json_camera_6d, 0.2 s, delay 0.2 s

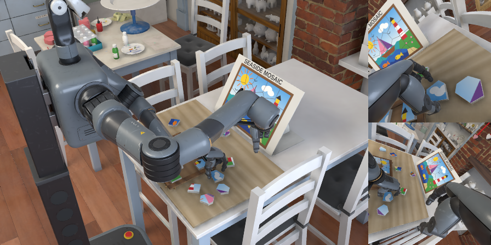R 241 67 1383, 5 80 59, 18 -59 79, 27, tips 17 16 123, 26 76 125, 6 43 75, -13 40 67. L 125 192 1640, 6 80 60, -75 44 -50, 32, tips 17 -13 124, 26 -78 125, 6 -44 74, -13 -40 65. Base. Camera 1903, -6 -80 -59
{"right": {"position": [0.241, 0.067, 1.383], "rotation": [-0.982, -0.066, 0.176, 0.181, -0.592, 0.785], "gripper": 0.027, "thumb": [0.017, 0.016, 0.123], "index": [0.026, 0.076, 0.125], "middle": [0.006, 0.043, 0.075], "ring": [-0.013, 0.040, 0.067]}, "left": {"position": [0.125, 0.192, 1.640], "rotation": [0.660, 0.419, -0.623, -0.748, 0.438, -0.498], "gripper": 0.032, "thumb": [0.017, -0.013, 0.124], "index": [0.026, -0.078, 0.125], "middle": [0.006, -0.044, 0.074], "ring": [-0.013, -0.040, 0.065]}, "base": [0.000, 0.000, 0.000]}

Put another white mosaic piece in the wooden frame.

{"right": {"position": [0.241, 0.067, 1.383], "rotation": [-0.982, -0.066, 0.176, 0.181, -0.592, 0.785], "gripper": 0.027, "thumb": [0.017, 0.016, 0.123], "index": [0.026, 0.076, 0.125], "middle": [0.006, 0.044, 0.074], "ring": [-0.013, 0.040, 0.066]}, "left": {"position": [0.125, 0.201, 1.647], "rotation": [0.660, 0.418, -0.624, -0.749, 0.437, -0.498], "gripper": 0.033, "thumb": [0.017, -0.012, 0.124], "index": [0.026, -0.080, 0.125], "middle": [0.006, -0.044, 0.075], "ring": [-0.013, -0.040, 0.066]}, "base": [0.000, 0.000, 0.000]}
